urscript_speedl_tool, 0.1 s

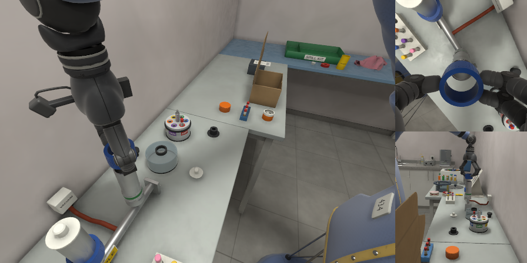R -150 287 261, 1 100 1, -55 0 83, 49, tips 0 -38 164, 15 34 160, -15 34 161. Camera 545, 2 65 76, 100 -3 0

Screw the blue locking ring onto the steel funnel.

speedl(in_tool([0.001, 0.003, 0.012, 0.00, 0.00, 0.00]), a=5)
rq_move(197)
set_thumb([0.000, 0.000, 0.000])
set_index([0.000, 0.000, 0.000])
set_middle([0.000, 0.000, 0.000])
